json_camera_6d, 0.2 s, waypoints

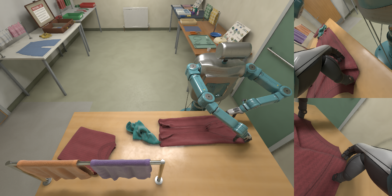R 717 325 1034, 1 69 72, 100 -4 3, 67, tips 15 6 125, 21 88 125, 4 88 126. L 714 173 1182, 0 70 72, 100 -3 3, 68, tips 15 -5 124, 21 -88 126, 4 -88 125. Base. Camera 1793, -1 -70 -72
{"right": {"position": [0.717, 0.325, 1.034], "rotation": [-0.043, -0.718, 0.694, 0.999, -0.035, 0.025], "gripper": 0.067, "thumb": [0.015, 0.006, 0.125], "index": [0.021, 0.088, 0.125], "middle": [0.004, 0.088, 0.126]}, "left": {"position": [0.714, 0.173, 1.182], "rotation": [-0.042, -0.717, 0.696, 0.999, -0.033, 0.026], "gripper": 0.068, "thumb": [0.015, -0.005, 0.124], "index": [0.021, -0.088, 0.126], "middle": [0.004, -0.088, 0.125]}, "base": [0.000, 0.000, 0.000]}

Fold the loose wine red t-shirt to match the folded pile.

{"right": {"position": [0.717, 0.329, 1.038], "rotation": [-0.033, -0.719, 0.694, 0.999, -0.028, 0.019], "gripper": 0.068, "thumb": [0.015, 0.005, 0.125], "index": [0.021, 0.088, 0.125], "middle": [0.004, 0.088, 0.126]}, "left": {"position": [0.714, 0.176, 1.186], "rotation": [-0.034, -0.716, 0.697, 0.999, -0.030, 0.017], "gripper": 0.068, "thumb": [0.016, -0.006, 0.124], "index": [0.021, -0.088, 0.126], "middle": [0.004, -0.088, 0.125]}, "base": [0.000, 0.000, 0.000]}
